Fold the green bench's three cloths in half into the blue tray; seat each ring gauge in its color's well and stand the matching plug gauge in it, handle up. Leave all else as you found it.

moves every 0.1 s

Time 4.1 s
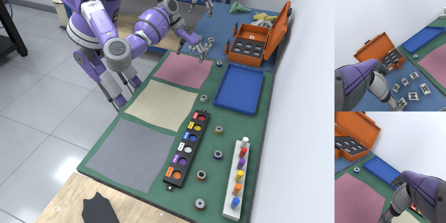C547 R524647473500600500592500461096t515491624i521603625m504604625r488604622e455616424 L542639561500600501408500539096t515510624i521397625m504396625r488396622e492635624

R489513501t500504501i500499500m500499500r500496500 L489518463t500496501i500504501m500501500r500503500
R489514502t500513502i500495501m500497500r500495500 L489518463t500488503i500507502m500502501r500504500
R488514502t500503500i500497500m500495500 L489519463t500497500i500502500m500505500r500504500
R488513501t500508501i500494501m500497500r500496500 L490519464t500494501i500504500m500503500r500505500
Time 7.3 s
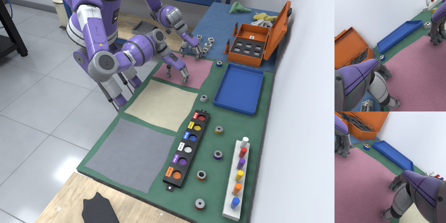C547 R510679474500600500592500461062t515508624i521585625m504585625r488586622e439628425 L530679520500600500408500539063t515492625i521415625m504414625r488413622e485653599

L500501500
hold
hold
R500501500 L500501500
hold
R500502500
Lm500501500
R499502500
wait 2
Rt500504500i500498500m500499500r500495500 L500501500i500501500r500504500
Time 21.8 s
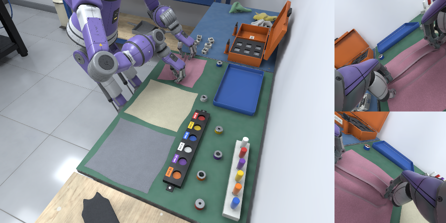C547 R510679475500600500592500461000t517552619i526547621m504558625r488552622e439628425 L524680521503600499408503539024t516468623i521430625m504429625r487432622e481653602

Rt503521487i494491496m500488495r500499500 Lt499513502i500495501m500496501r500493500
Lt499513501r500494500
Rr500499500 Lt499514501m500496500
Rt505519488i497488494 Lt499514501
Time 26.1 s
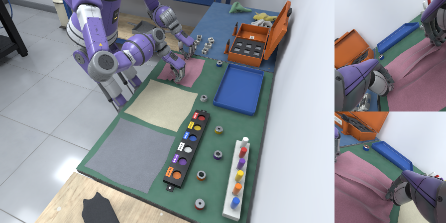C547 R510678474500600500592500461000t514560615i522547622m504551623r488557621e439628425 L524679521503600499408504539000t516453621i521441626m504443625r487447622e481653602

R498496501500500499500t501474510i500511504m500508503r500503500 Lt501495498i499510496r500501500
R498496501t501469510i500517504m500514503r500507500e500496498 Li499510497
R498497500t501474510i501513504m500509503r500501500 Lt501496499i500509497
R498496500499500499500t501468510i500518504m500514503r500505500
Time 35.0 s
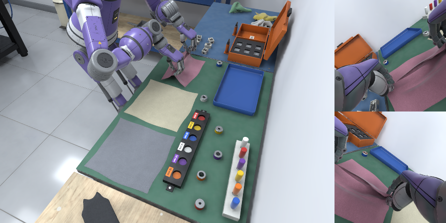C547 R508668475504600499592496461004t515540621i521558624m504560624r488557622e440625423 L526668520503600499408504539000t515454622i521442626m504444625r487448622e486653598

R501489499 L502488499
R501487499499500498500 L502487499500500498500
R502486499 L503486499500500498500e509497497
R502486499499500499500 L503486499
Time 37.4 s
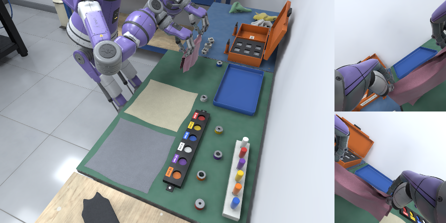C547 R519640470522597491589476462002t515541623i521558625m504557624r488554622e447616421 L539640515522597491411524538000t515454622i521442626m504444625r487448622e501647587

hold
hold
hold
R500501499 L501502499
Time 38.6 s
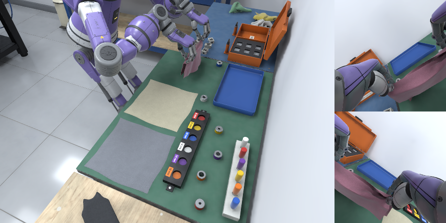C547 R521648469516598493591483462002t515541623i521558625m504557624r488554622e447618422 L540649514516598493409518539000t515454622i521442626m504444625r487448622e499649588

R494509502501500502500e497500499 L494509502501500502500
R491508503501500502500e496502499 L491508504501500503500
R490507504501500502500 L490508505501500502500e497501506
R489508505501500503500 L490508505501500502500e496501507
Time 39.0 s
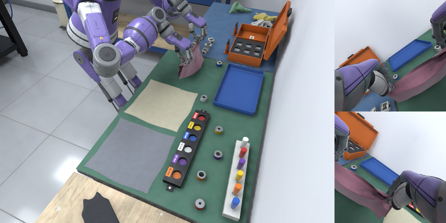C547 R517652470513599494591486461002t515541623i521557625m504557624r488554622e445619421 L537652516513599495409514539000t515454622i521442626m504444625r487448622e497650590

R489507505501500503500 L489507505501500502500
R489508505501500502500 L488507505501500503500
R489508504501500502500 L489508505501500503500
R489508505501500502500 L489508504501500502500
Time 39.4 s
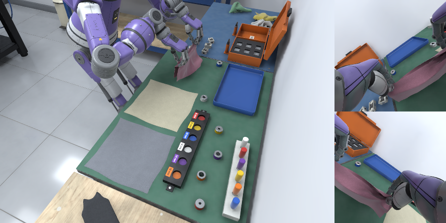C547 R513655473510599496592489461002t515541623i521557625m504557624r488554622e443620422 L532655518509599496408510539000t515455622i521442626m504444625r487448622e494651592

R489507505501500502500 L489508504501500502500
R490507504501500502500 L490507504501500502500
R492506503501500502500 L492506504501500502500
R494504502 L495504503
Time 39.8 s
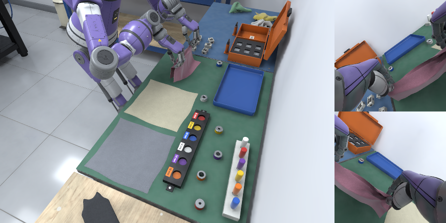C547 R509658474507600497592492461002t515541623i521557625m504557624r488554622e442622422 L528658520507600497408507539000t515455622i521442626m504444625r487448622e491651594

R496503502500500501500 L497503502501500501500
R498502501500500501500 L498501501
hold
hold
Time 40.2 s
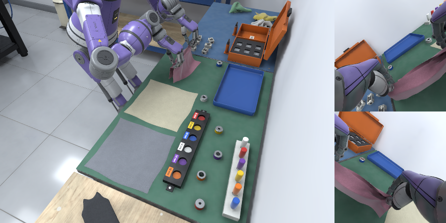C547 R508658475506600497592493461002t515541623i521557625m504557624r488554622e441622422 L527659520506600498408507539000t515455622i521442626m504444625r487448622e491652594

hold
hold
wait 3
R501500500 L501500499
R501501499 L502501499
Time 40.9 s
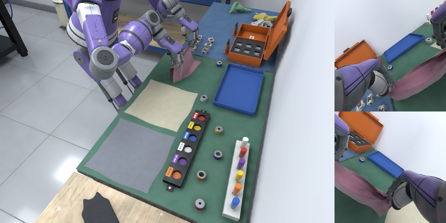C547 R508658475506600497592493461002t515541623i521557625m504557624r488554622e442622422 L527658520506600498408507539000t515455622i521442626m504444625r487448622e491652594

R502502499 L504501498
R503504499 L507502498
R504505499501500501500 L508502497500500501500
R504506498 L509503496
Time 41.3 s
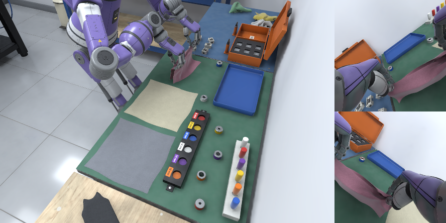C547 R509660474505600498592494461002t515541623i521557625m504557624r488554622e441622422 L530659519505600498408506539000t515455622i521442626m504444625r487448622e492651593

R505506497 L509504496
R505507498 L508505496
R506507498500500501500 L508506497500500501500
R506508497 L507508497
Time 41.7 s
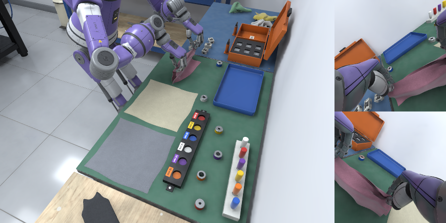C547 R512663473504600498592495461002t515541623i521557625m504557624r488554622e442623423 L534662517504600498408505539000t515455622i521442626m504444625r487448622e493651592

R507507497 L507510497501500501500
R507508497 L506511497
R507508497501500501500 L506510498
R506507498 L505508499
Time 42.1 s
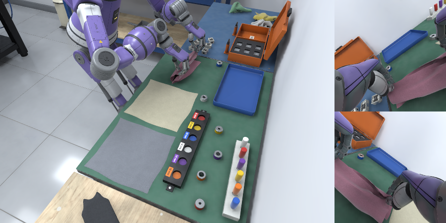C547 R514666472504600498592496461002t515541623i521557625m504557624r488554622e442624423 L536665516504600499408504539000t515455622i521442626m504444625r487448622e493651592

R504504498 L503506499
R502503499 L502504499
R501501499
hold
hold
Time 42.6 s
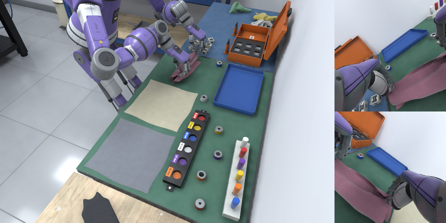C547 R515668472503600499592497461002t515541623i521557625m504557624r488554622e442624423 L537667516504600499408504539000t515455622i521442626m504444625r487448622e492652592

hold
R501498499 L501498499
R503495499e504495498 L503495499
R506490497 L505490498
R509485496499500499500 L507485497
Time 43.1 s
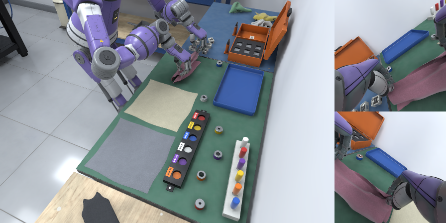C547 R517665471503600499592496461002t515541623i521557625m504557624r488554622e443622423 L538665515504600499408504539000t515455622i521442626m504444625r487448622e494651591

R511481495 L509481496500500499500
R512479495 L510479496e515493491
R513478495500500499500 L510479496499500499500e515492491
R514477495 L510478495499500499500e515492490
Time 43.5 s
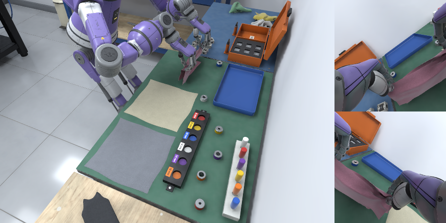C547 R522657469505600498592495461002t515541623i521557625m504557624r488554622e447619422 L542657514505600498408505539000t515455622i521442626m504444625r487448622e499649587

R513479494499500499500 L511480495499500499500
R514481494499500498500 L512481495
R515485494499500498500 L513485494499500498500
R515488493499500498500 L514488494
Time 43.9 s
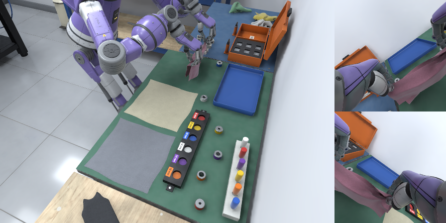C547 R528649466507600497592492461002t515541623i521557625m504557624r488554622e451616422 L547649511507600497408507539000t515455622i521442626m504444625r487448622e505646582

R514492493499500498500 L514492494499500498500
R513496495 L513496495499500498500
R509501496500500498500 L509502496
R505506498 L505507498500500499500
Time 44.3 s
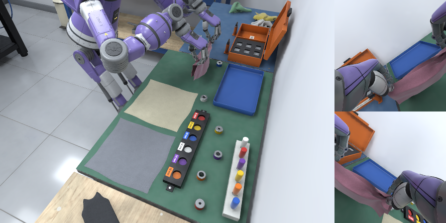C547 R533647464509599496592490461002t515541623i521557625m504557624r488554622e453615423 L552647509509600496408510539000t515455622i521442626m504444625r487448622e507644580

R501511500e498502500 L500511500
R498513501 L498513501
R495514502 L496514502
R493514503 L494514503
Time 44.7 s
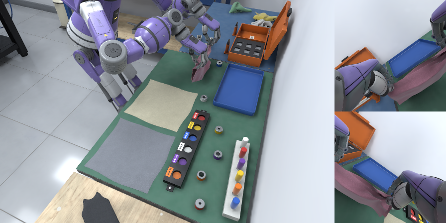C547 R533652464510599496591489461002t515541623i521557625m504557624r488554622e451617423 L552652509509599496409510539000t515455622i521442626m504444625r487448622e504646582

R492515504 L492514504
R491514504 L491514504
R490515504 L490514504
R490514504 L490515504
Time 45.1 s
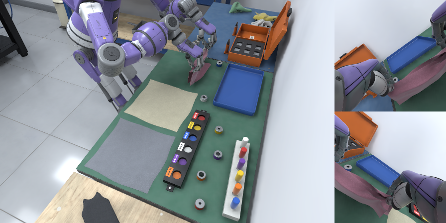C547 R529658466510599496591489461002t515541623i521557625m504557624r488554622e448620423 L548658511509599496408510539000t515455622i521442626m504444625r487448622e500648586

R490513504 L489514505
R489512505 L489512505
R488512505 L488511505
R488511505 L488511505
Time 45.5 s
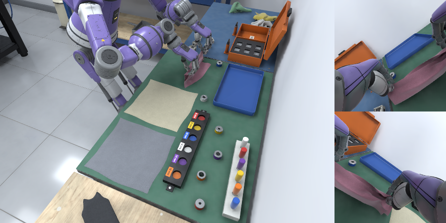C547 R524663468510599496591489461002t515541623i521557625m504557624r488554622e445622424 L544664513510599496408510539000t515455622i521442626m504444625r487448622e495651590

R488512505e494503500 L488512505
R488512505 L488512505
R488511505 L488512505
R488511505500500501500 L488510505
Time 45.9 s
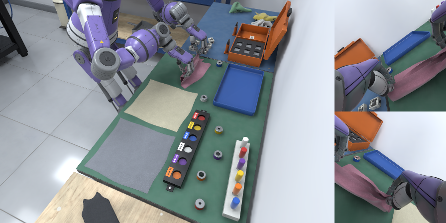C547 R519668470510599496591489461002t515541623i521557625m504557624r488554622e442624424 L538669515510599496409510539000t515455622i521442626m504444625r487448622e490652593

R488510505 L488510505e493501510
R489510505500500501500 L489510505500500501500
R490509505 L490509505501500501500
R490509505501500501500 L490509504501500502500
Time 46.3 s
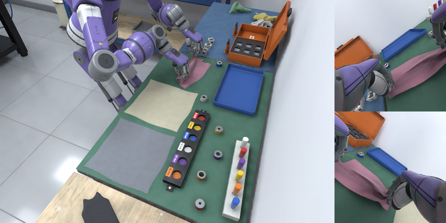C547 R515672472509600496592490461002t515541623i521557625m504557624r488554622e440627424 L534673517509600496408510539000t515455622i521442626m504444625r487448622e487653597

R490509504501500502500 L490509504
R490509504 L490508504
R491508504 L491508504500500501500
R492507504500500501500 L492507504
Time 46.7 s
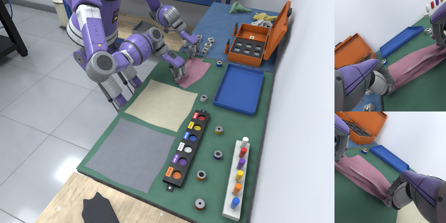C547 R510676474507600497592492461002t515541623i521557625m504557624r488554622e437628425 L529676519507600497408508539000t515455622i521442626m504444625r487448622e484653600

R495504502 L494505503501500501500
R496503501i500495499 L497503502
L499502500
hold
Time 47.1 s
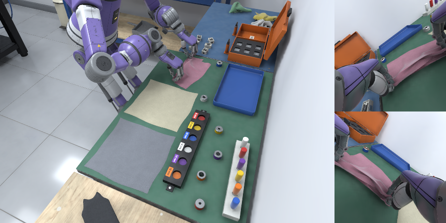C547 R508677474506600497592493461002t516541623i521557625m504557624r488554622e436629425 L528678520506600498408507539000t515455622i521442626m504444625r487448622e482653600

R500500500
Rt500507498
hold
Ri499494498r500499500
Rm500498500
R499500501t500505499i500495499m500499500 L499500501t501499500i500506498m500501500r500499500
Rt500504499i500496499 L498500501t500506501i500502499m500499500r500495500
R498500501t500501499i500498499m501500500r500502500 L498501501t500511502i500498500m500496501r500492500
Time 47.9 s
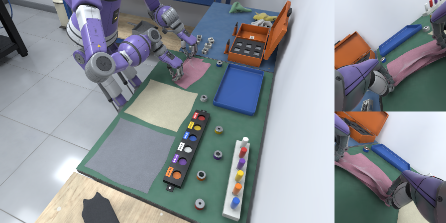C547 R508677475506600497592493461002t515540623i521557625m504557625r488553622e436629425 L527678520506600498408507539000t515457623i521443625m504444625r487446622e482653601

R498500501t500497500i500500499m500502500r500505500 L498501501m500497500r500494500
R498500501t500490501i500506500m500507501r500511500 L498500501t500511501i500493500m500494500r500492500
R498500501t500493501i500504500m500503500r500506500 L498499501t500504501i500497500m500498500r500497500
R498500501t500490501i500508501m500507501r500509500e500497498 L498500501t500507500i500493500m500493500r500493500
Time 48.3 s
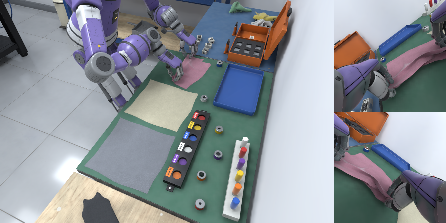C547 R507677475506600497592493461013t515533624i521561625m504562625r488562622e436629425 L527678520506600498408507539016t515469624i521438625m504438625r487437622e482653601

R498500501t500497500i500503500m500502500r500503500 L498500501t500502500i500498500m500497500r500498500
R498499500t500493500i500507500m500507500r500507500 L498499501t500507500i500493500m500493500r500493500
R498498501t500499500i500502500m500501500r500501500 L498498501t500502500i500498500m500498500r500498500
R499495500t500494500i500506500m500506500r500506500 L499495500t500506500i500494500m500494500r500494500
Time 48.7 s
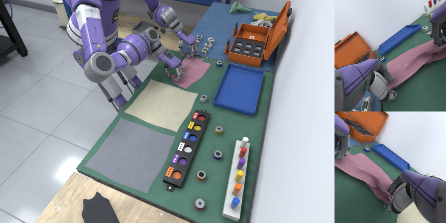C547 R506677475506600497592493461025t515527624i521567625m504567625r488568622e436628425 L526677521506600498408507539027t515474624i521432625m504432625r487432622e481653602

R500492500t500498500i500502500m500502500r500502500 L500493500t500502500i500498500m500498500r500498500
R500491500t500493500i500506500m500507500r500507500 L500492500t500506500i500494500m500495500r500494500
R500490500t500498500i500502500m500502500r500502500 L500491500t500503500i500498500m500498500r500498500
R501490499t500494500i500505500m500505500r500505500 L502491499t500505500i500495500m500495500r500495500
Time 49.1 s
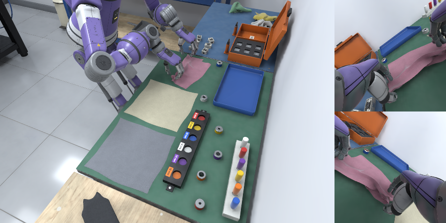C547 R506674475506600497592493461035t515522624i521572625m504572625r488573622e437628424 L526674521506600498408507539036t515479624i521427625m504427625r487427622e482653601

R502491497500501500500t500498500i500502500m500502500r500502500 L505492497t500502500i500498500m500498500r500498500
R505494494501503501500t500496500i500504500m500504500r500504500 L510494493t500504500i500497500m500497500r500497500
R507496491501505501500i500502500m500502500r500502500 L516495491500500501500
R510497489500505501500i500502500m500502500r500502500 L520497488i500498500m500498500r500498500
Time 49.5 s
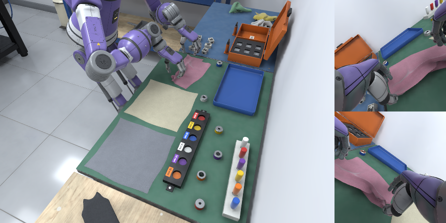C547 R508671473506600498590494457043t515518624i521576625m504576625r488577622e438627424 L529671518506600498408506539043t515482624i521424625m504424625r487424622e485653597

R510499488500505501500t500498500i500501500 L522498487500500501500
R511499487501506501500i500501500m500501500r500501500 L522498486501500501500t500501500
R511500488501506501500i500501500r500501500 L522498487501500501500m501499500r500499500e517496484
R510499489500506501500 L521499488e516495487
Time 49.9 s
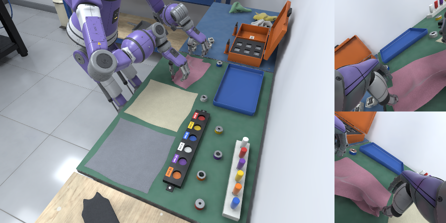C547 R513670468504600498587496450045t515516624i521577625m504577626r487578622e439626424 L539671513504600499408504539046t515483624i521423625m504423625r487422622e492652590

R508499491500505501500e506496499 L518499490
R506499493500503500500 L512499492
R504500495500502500500 L508499495500500501500
hold
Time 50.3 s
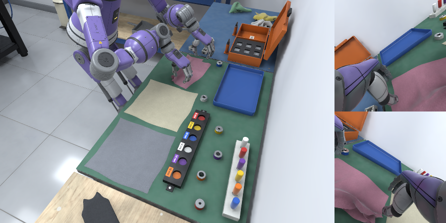C547 R515670465503600498584497446046t515516624i521577625m504577626r487578622e441625424 L544670509503600499408503539046t515484624i521423625m504422625r487422622e496651586

hold
L500500500
hold
R500501500i500499500r500499500
R499505499501500502500
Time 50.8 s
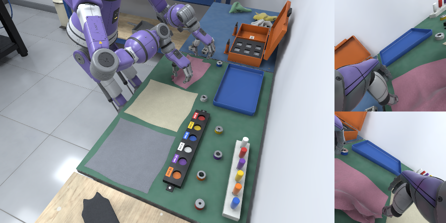C547 R515670465503600498584497445046t515516624i521577625m504577626r487578622e441625424 L545670509503600499408503539046t515484624i521423625m504422625r487422622e496651585

R499509499501501504500t500501500i499500500m500499500 L500501499
R499510498501502505500t501505500i500498500m500498500r500499500 L501503498500501499500
R499511499502502505500t500502500r500499500 L502504498t500499500r500501500
R499511498502502505500t500504500i500498500r500499500 L502504498501501500500m500501500
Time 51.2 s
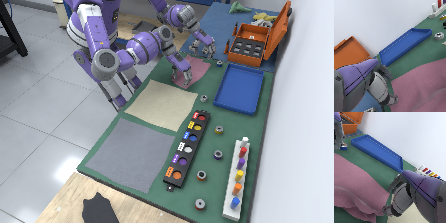C547 R515674464496600500583503444041t515519624i521575625m504576626r488577622e442626425 L545671509504600499408504540046t515484624i521423625m504422625r487422622e496651585

R499511498501501504500t500499500r500499500 L502504497501501500500m499500500
R499508499 L502505496501502499500i500501500m500501500
R500505500500500501500 L503505496i499500500m499500500r500501500
R500504501 L503505497501501500500t501495500i500503500m500501500
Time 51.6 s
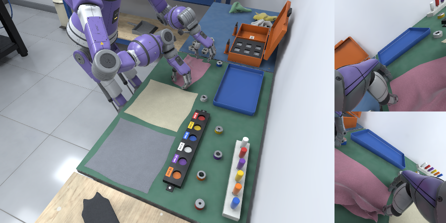C547 R514678464492600501582507443041t515519624i521575625m504575625r488576622e442627425 L546673507504600500409504542045t515483624i521423625m504423625r487423622e496651584

R500504500i500501500 L502504497501501500500t500499500i500501500m500502500r500501500
R500504500 L502504497t500497500i500502500m500501500
R500504499 L502503497501501499500t500501500i499500500m500501500
R503502498500499500500 L501502498t500501500i499500500
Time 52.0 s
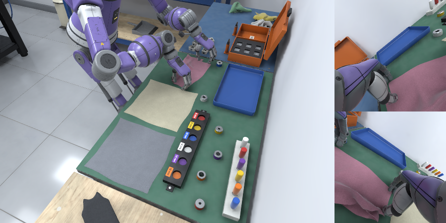C547 R514679464492600501582507443042t515518624i521575625m504575625r488576622e442627426 L547675506504600502410503543040t515480624i521425625m504424625r487424622e497650583

R505501497500498500500 L500502499500501500500i500499500
R507501496500497500500 Li501500500
R507501496500497500500i501502501
R508501496500497500500i501503501
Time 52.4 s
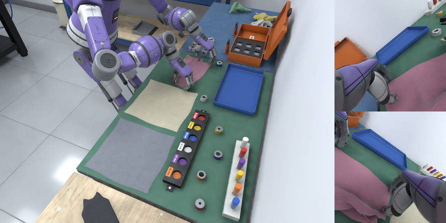C547 R517679463492600500584507446040t515518624i521572625m504575625r488576622e442627426 L547675506505600502410503544042t515481624i521425625m504425625r487424622e497650583

R507501496500497500500i501504501m500501500
R508501496500497500500i501506501
R507501496500497500500
R508501496501497500500i500507501
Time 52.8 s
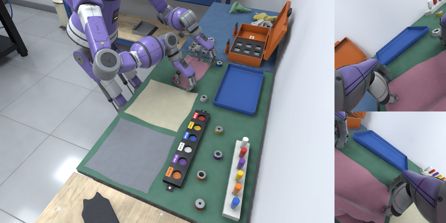C547 R519679461492600500586507450040t515518624i521571625m504575625r488576622e443626425 L547675506505600502410503544042t515481624i521425625m504425625r487424622e497650583

R508501496501497500500i500508501
R508501495500497500500i500508501
R507501496500497500500i500508500e504495498
R507501496500497500500
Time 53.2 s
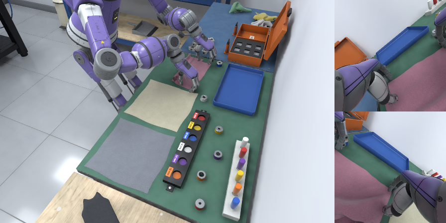C547 R522679460493600500588507454041t515518624i521574625m504575625r488576622e444624425 L547675506505600502410503544042t515481624i521425625m504425625r487424622e497651583

R507501496500497500500i501507500
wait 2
Ri500504501
Ri500503501
hold
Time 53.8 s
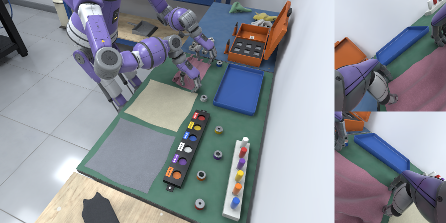C547 R524679459493600500590506456043t515518624i521577626m504575625r488576622e445624424 L547675506505600502410503544042t515481624i521425625m504425625r487424622e497651583

Ri500502501
R500499501499499499500 L501501500
R500495502498498497500 L501503500500499501500
R501495503498498496500i501501500 L500504500500498501500
R501497504499498496500i500497499 L499504500500497502500
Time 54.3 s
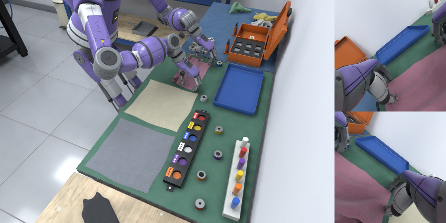C547 R525678459496600498591502458044t515518624i521579626m504575625r488576622e444624424 L547676506504600502410503543042t515481624i521425625m504425625r487424622e497651583

R501500504500497497500 L500505501500497502500
R501501504501497498500i500497499 L500505501
R501502503 L500504500500498501500
R501502501 L500504500
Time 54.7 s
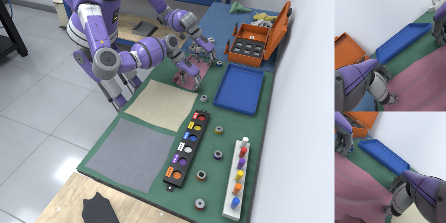C547 R525678461500600498592500461042t515518624i521575625m504575625r488576622e443624424 L547678506501600502408500540042t515481624i521425625m504425625r487424622e496651582

R501503500500500499500 L501503500
R500504500 L500503500
R500504500 L500503500
R500504500 L500504500
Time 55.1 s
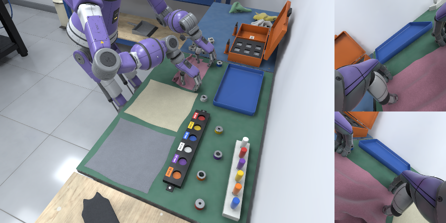C547 R525679461500600498592499461042t515518624i521575625m504575625r488576622e443625424 L547679506501600502408500539041t515481624i521425625m504425625r487424622e495651582

hold
hold
Rt500502500i500498500m500498500r500498500 Lr500503500
Rt500504500m500499500r500494500 Lt501495500i500502500m500501500r500506500
Rt501509499i499496500m500498500 Lt501491499i500505500m500502500
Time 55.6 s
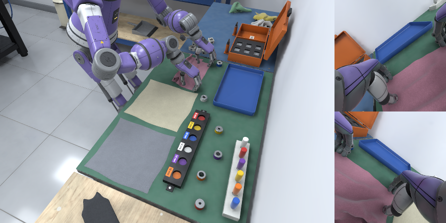C547 R525680461500600498592499461040t515519624i521574625m504574625r488573622e443625424 L547679506501600502408500539041t515481624i521425625m504425625r487427622e495651582

Rt501512498i499494499m500497499r500496500 L500503500t501488498i499507499m500503499
Rt501512498m500496499r500498500 Lt501488498i499507499m500504499r500502500
Rt501509498i500495499m500496499r500497500 Lt501491499i500507499m500504500r500503500
Rt501507499m500497500r500497500 Lm500503500r500503500
